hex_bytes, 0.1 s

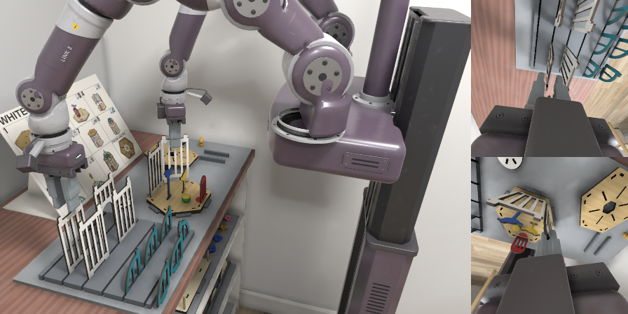R -150 471 987, -1 100 0, -25 0 97, 3. L -315 446 640, 3 100 -1, 96 -3 -26, 20. Base. Camera 625, 2 46 89, 100 -4 0

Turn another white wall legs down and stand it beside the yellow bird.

80B7FD811800800800FFC800800800800800800C87800800800
